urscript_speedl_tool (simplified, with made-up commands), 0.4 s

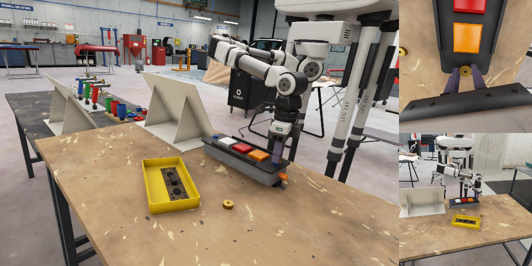R 259 313 653, 0 100 0, 52 0 85, 27. Base. Camera 407, 2 36 93, 100 -6 0

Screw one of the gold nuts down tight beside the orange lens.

speedl(in_tool([0.000, 0.000, 0.000, 0.00, 0.00, -0.04]), a=5)
rq_move(157)
set_base([0.000, 0.000, 0.000])
